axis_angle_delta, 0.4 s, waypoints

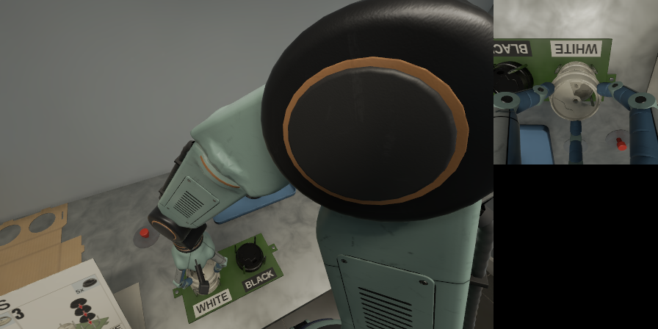R 288 194 98, 0 -1 -100, 51 86 -1, 66, tips 0 -41 146, 35 21 146, -35 21 147. Base. Camera 45 176 685, 64 -30 -71, -42 -91 0

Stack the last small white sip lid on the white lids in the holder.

position: -0.1 0.1 -4.2; rotation: 0.93 0.30 0.20 1.0; gripper: 5.1; thumb: 0.0 0.5 -0.1; index: -0.8 -0.4 -0.2; middle: 0.9 -0.5 -0.2
base: 0.0 0.0 0.0
